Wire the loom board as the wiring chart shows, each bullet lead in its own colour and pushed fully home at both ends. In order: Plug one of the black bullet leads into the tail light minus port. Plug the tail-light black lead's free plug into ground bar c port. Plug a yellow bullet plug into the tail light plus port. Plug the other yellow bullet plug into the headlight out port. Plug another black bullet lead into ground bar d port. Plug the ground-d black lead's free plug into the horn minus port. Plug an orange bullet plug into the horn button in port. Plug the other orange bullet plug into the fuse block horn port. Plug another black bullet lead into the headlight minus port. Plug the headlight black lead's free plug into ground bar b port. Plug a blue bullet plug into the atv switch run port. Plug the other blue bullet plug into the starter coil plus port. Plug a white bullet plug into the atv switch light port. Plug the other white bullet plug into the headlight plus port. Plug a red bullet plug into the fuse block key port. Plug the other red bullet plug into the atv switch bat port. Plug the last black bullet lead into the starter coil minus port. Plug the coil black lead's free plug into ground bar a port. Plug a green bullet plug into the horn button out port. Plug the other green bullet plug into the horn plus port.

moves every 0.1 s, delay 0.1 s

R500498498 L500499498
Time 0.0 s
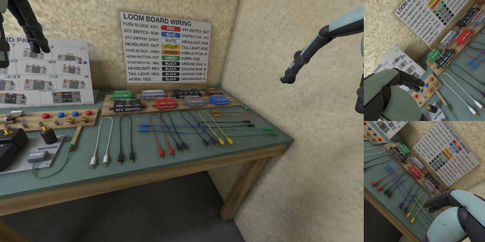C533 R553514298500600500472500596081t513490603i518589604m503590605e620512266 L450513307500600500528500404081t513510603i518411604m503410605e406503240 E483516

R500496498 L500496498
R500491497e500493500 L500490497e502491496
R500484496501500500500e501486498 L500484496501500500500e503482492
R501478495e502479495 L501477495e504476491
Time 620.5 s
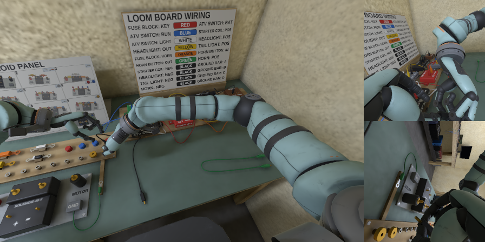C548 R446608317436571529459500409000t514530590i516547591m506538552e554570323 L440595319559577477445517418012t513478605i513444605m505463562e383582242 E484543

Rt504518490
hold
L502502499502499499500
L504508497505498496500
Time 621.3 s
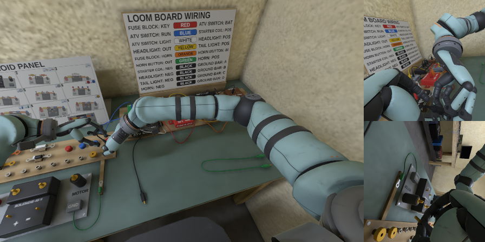C548 R446608317436571529459500409000t515530590i516547591m506538552e554570323 L442601318564576484449526418012t513478605i513444605m505463562e385589238 E484543

L506506498
hold
hold
hold
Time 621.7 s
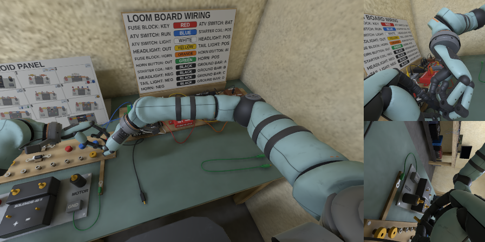C548 R446608317436571529459500409000t515530590i516547591m506538552e554570323 L443603318564576484449526418012t513478605i513444605m505463562e385591237 E484543

Lm499500501
hold
hold
Lm500500501
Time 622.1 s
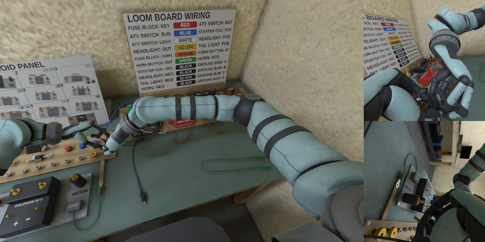C548 R446608317436571529459500409000t515530590i516547591m506538552e554570323 L443603318564576484449526418012t513478605i513444605m505463562e385591237 E484543

hold
hold
hold
hold
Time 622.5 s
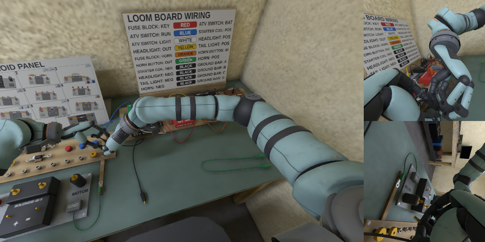C548 R446608317436571529459500409000t515530590i516547591m506538552e554570323 L443603318564576484449526418012t513478605i513443605m505463562e385591237 E484543

hold
hold
hold
hold
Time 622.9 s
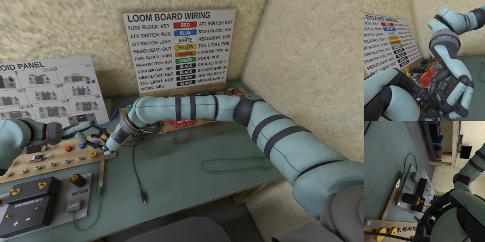C548 R446608317436571529459500409000t515530590i516547591m506538552e554570323 L443603318563576484449526418012t513478605i513443605m505463562e385591237 E484543

hold
hold
hold
hold
